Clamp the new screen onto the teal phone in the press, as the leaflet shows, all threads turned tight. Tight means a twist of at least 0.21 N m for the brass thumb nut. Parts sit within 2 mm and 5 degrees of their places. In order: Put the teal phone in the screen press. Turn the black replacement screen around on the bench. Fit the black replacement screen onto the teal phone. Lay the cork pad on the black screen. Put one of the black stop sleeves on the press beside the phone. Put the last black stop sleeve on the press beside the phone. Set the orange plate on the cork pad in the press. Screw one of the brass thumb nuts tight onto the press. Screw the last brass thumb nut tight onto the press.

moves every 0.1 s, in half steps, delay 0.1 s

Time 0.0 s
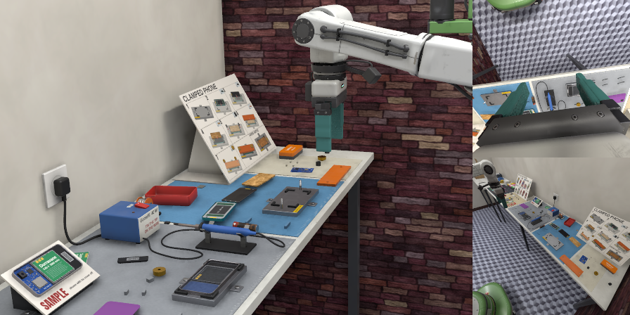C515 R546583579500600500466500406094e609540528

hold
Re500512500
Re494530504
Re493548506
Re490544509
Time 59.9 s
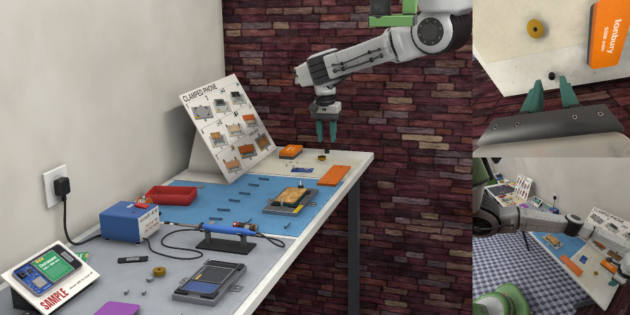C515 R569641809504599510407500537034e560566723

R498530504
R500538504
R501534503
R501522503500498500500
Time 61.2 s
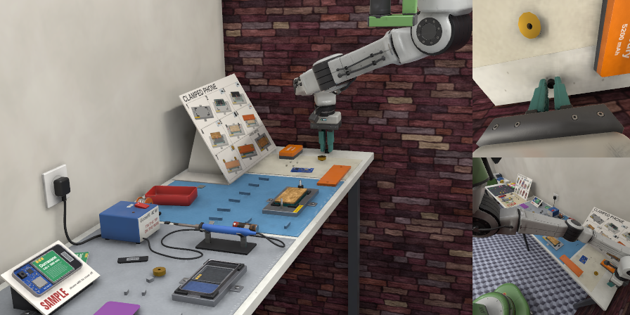C515 R569650810504599510407500536016e565570725

hold
hold
R498486499
R497470497
R496442490e467468486
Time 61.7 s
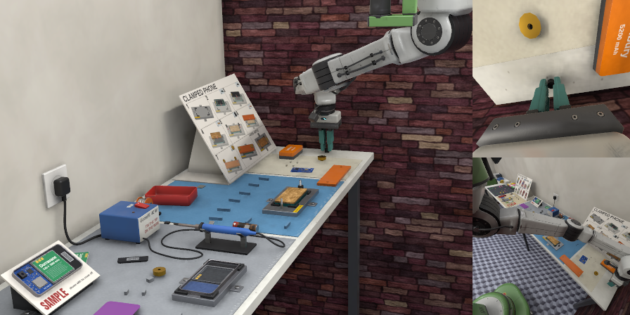C515 R569648810504599510407500536014e564570725

R495420481
R485410457
R479418435
R473442413e428478417
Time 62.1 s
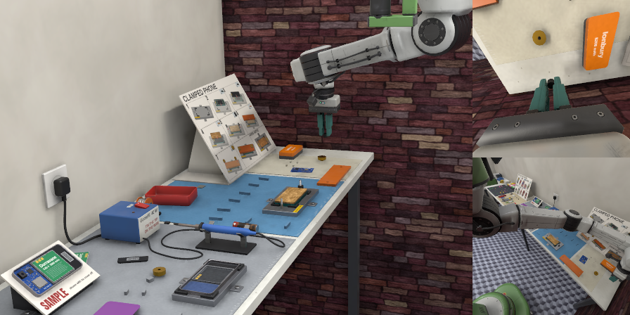C515 R567632804503599510407499536014e555563719

R470470399e433490405
R468488389e440500398
R466498389e449506393
R466500389e458508392
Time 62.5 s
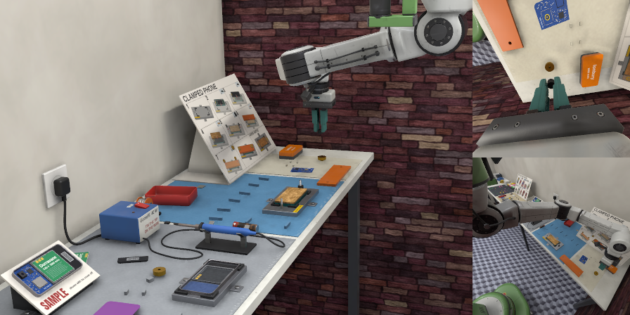C515 R561626783503599510407499536014e541560700

R466502387e465506390
R465500386e472504389
R464502388e478500389
R466500389e485500388
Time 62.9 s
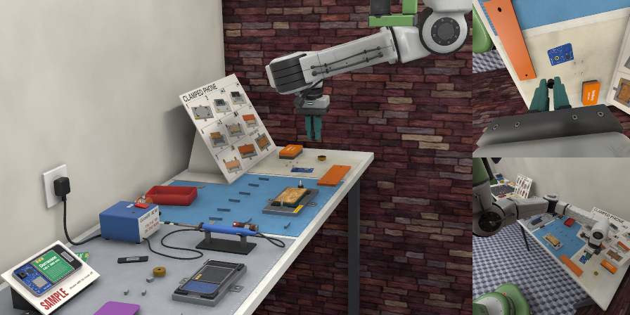C515 R554626760503599510407500536014e534561677

R466500389498502499500e492498387
R466500389e501496388
R465500390e508494386
R467500391e515494385
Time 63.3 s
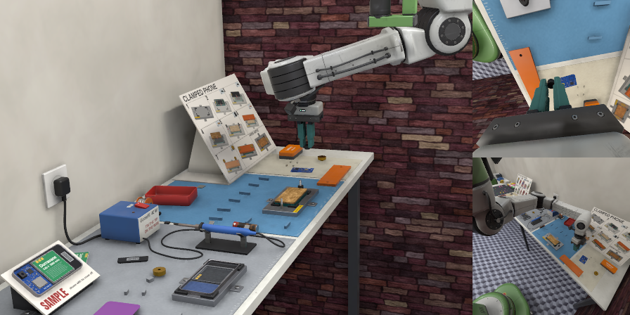C515 R546626737504599510407500537014e532561653

R468500389e522492384
R466500389e528490388
R465500390e534484391
R465500390
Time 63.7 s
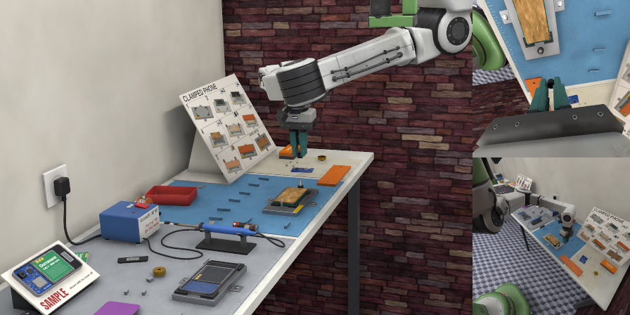C515 R539626714504599510407500537014e536559629

R467498391
R466500389
R466500389
R467504391e560486417
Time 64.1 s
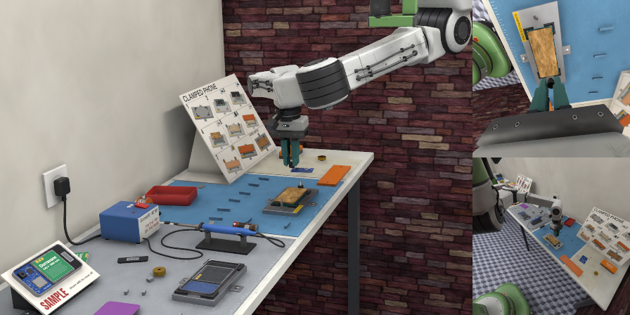C515 R532627691504599510407500537014e546557608

R468512394e557486430
R473532409e550500447
R478548428e540516465
R486548460e525520482
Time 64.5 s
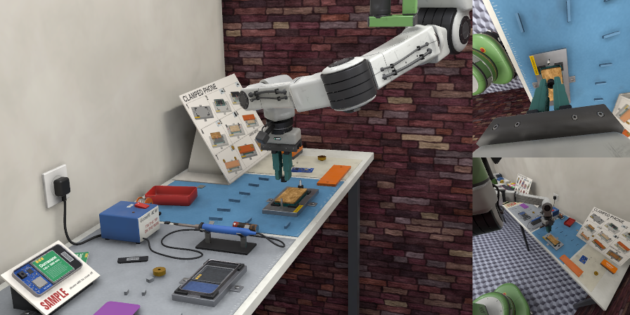C515 R526631671504599510407500537014e558555594

R494536482
R499520497
R500506500
hold
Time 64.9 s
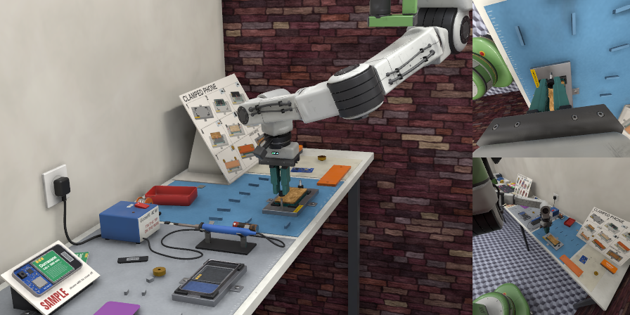C515 R525638667504599509407500537014e561559592

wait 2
R500502500
R500506500
R500510500
R500512500
R500512500
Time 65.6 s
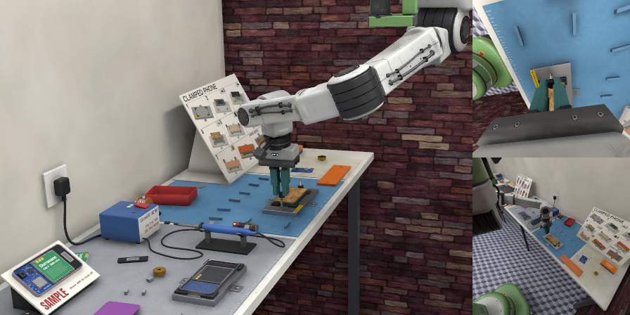C515 R525639667504599509407500537014e561560592

R500512500
R500512500
R500512500
R500510500
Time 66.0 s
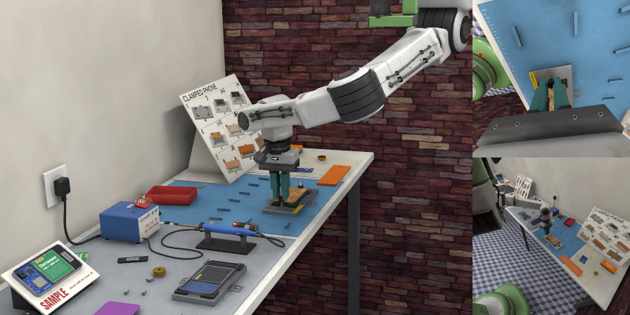C515 R524641667504599509407500537014e561561592

R500510500502500501500
R500512500
R500512500
R500510500
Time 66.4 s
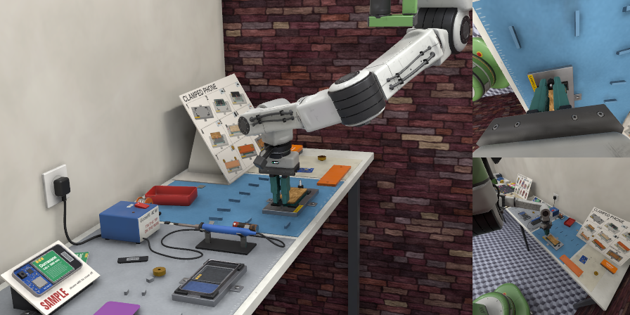C515 R524643667504599510407500537014e562563592

R500510500
R500512500
hold
hold
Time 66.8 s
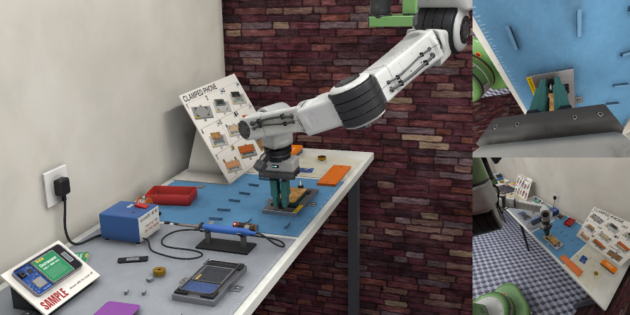C515 R524646667504599510407500537014e562564593

R500500500
hold
hold
hold
R500500500500500500513
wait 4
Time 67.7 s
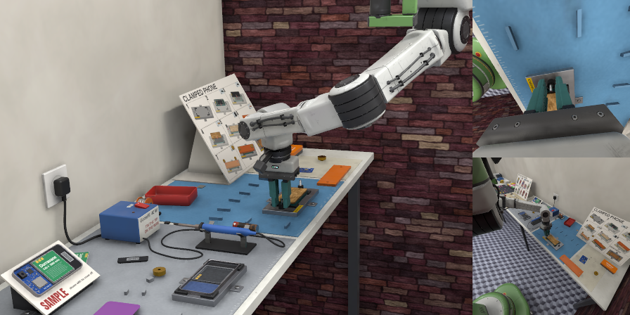C515 R524646667504599510407500537025e562564593

hold
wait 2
R502488501500500500540
R502474501500500500540
R503446508498500499540
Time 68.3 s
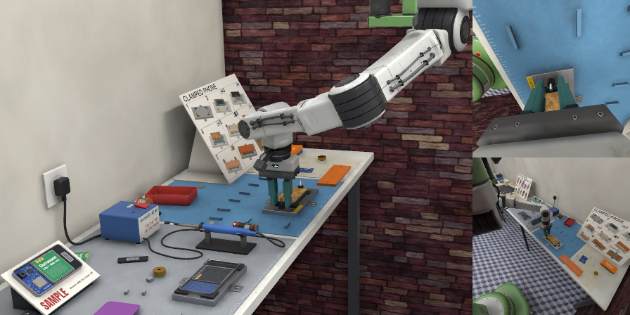C515 R524646667504599510407500537027e562564593

R505426519498500499540
R513428548497500501540
R516442576495500502539e444470546
R522466600493500501500e430482571
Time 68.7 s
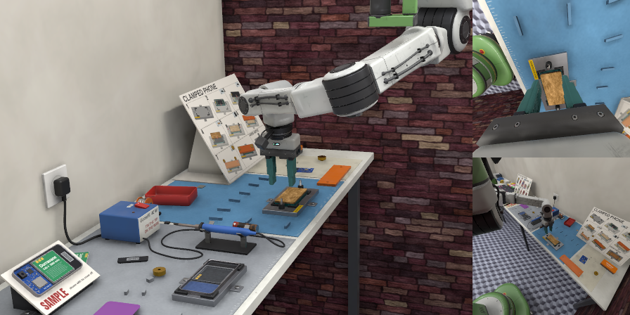C515 R526632674503600509407500537047e559558594

R526486606493500501500e429498588
R531498608495500502500e436508593
R535500605495500502500
R542500604495500502500
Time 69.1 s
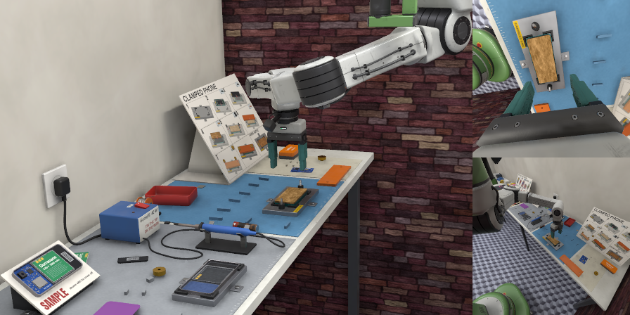C515 R532629696502600504407500537072e544556610

R550500600495500502500
R558500595
R567500590497500501500e472508601
R574500584
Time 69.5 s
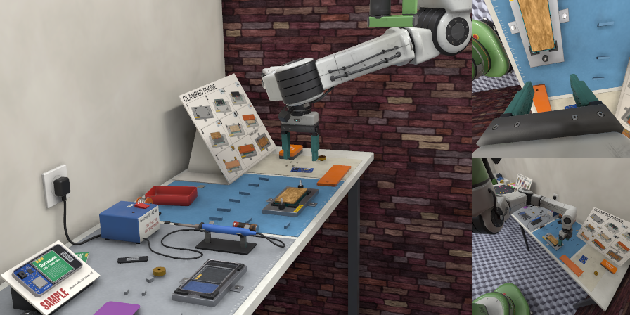C515 R542629716501600500407501537072e535560632

R579500580
R584508575
R581518570
R568538556
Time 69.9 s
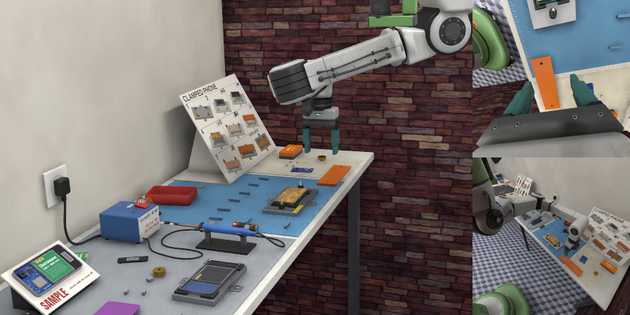C515 R559630732500600500407500537072e532563652

R551554540e513534557
R528552522
R511538511
R503520503
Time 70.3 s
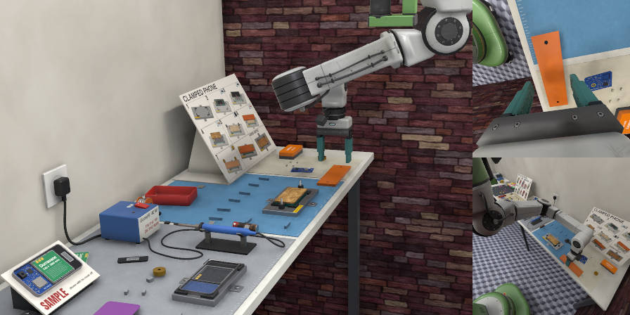C515 R568640740500600499407500537072e535570665

R500506500
hold
hold
hold
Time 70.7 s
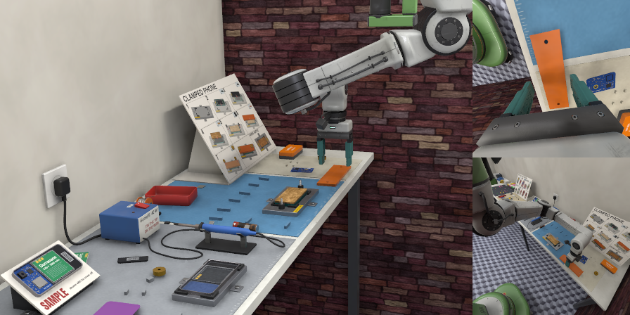C515 R568641740500600500407501537072e535571665

R498506504
R498516506
R499532508
R500544506
R500540504
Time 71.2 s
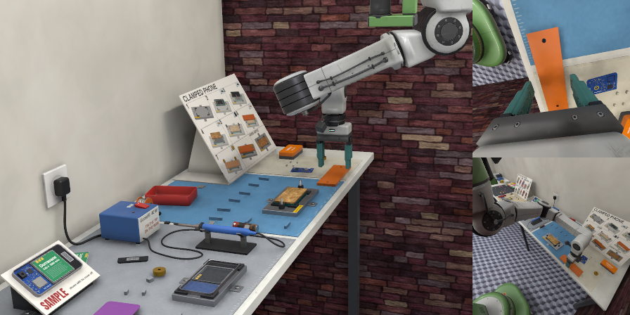C515 R568645741500600500407500537072e536573666

R499526502501500503500
hold
hold
R500500500
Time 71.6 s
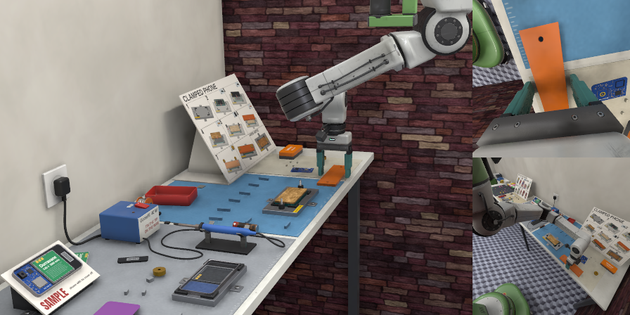C515 R568651742500600500407500537072e537576666

R500500500500500500460
R500500500500500500460
R500500500500500500460
hold
R500500500500500500460
R500498500500500500460
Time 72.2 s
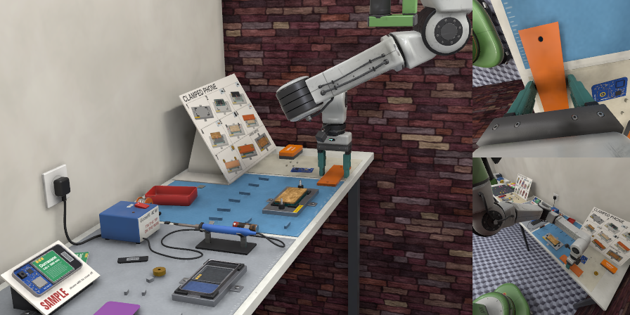C515 R567651742499600500407499537060e538576666

R500498500500500500490
R500498500500500500490
R500498500500500500490
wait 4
R500486500
R501468498
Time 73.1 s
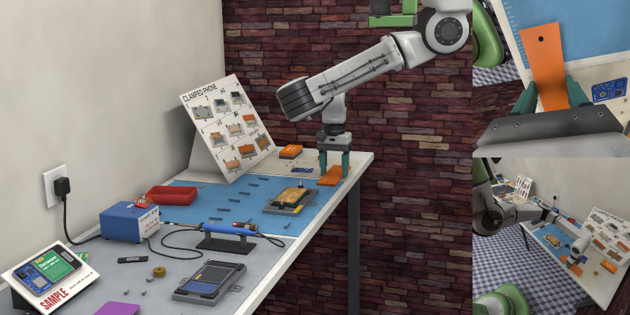C515 R567651742500600500407500537055e538576666

R498438495e484466496
R492414488e479452487
R477408467e477446460
R465418442e482450434
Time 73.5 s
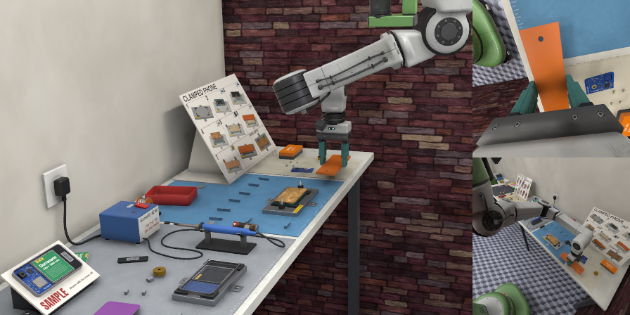C515 R567642741499600500407499537055e535570665

R451446419e489460405
R442472409e500470390
R439492401499498497500e511478383
R439496401
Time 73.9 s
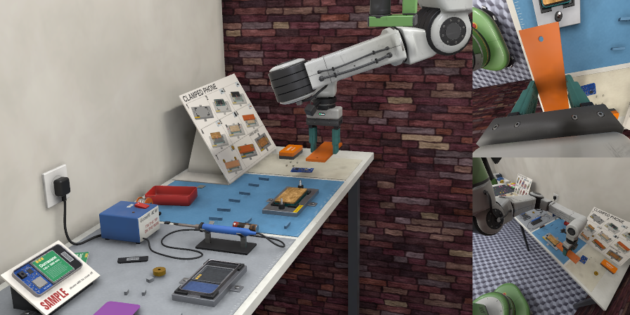C515 R557628725500600500407499537055e533562647

R439498401
R439500401
R437504401e538478401
R438510403e541480411
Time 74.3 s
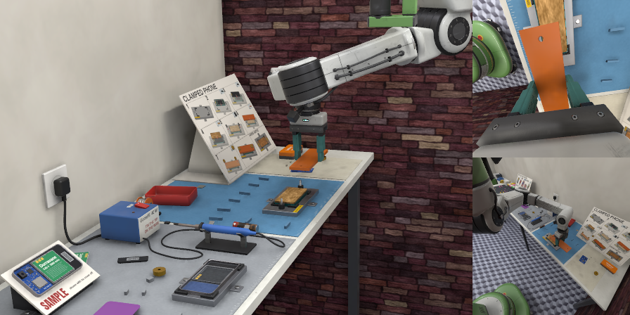C515 R545628705501600500407500536055e538558623

R447528418e540496430
R459546436e534510449
R477548460
R490536483
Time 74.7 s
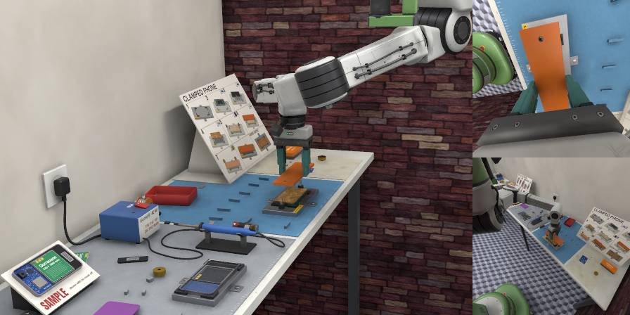C515 R534634688501600500407501536055e546557608

R499518497
hold
hold
hold
